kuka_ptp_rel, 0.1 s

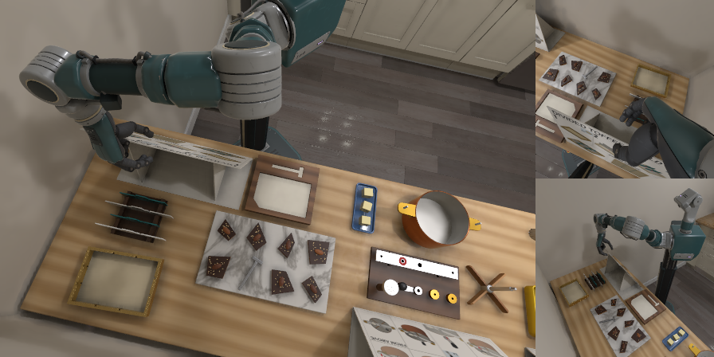R joints 132 28 70 109 -114 -94 -77, 112 -514 330, 0 59 -81, 53 -68 -50, 40, tips 15 19 124, 24 75 126, 6 74 125, -10 40 66, -21 39 60. Torso joints 779. Base. Camera 491 -525 935, -23 28 -93, 64 76 7

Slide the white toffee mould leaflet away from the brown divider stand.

PTP_REL {A1 0.36, A2 -0.25, A3 -0.53, A4 -0.42, A5 -0.45, A6 -0.43, A7 0.40}
GRIP(40.5)
SET_torso({t1 -7.7})
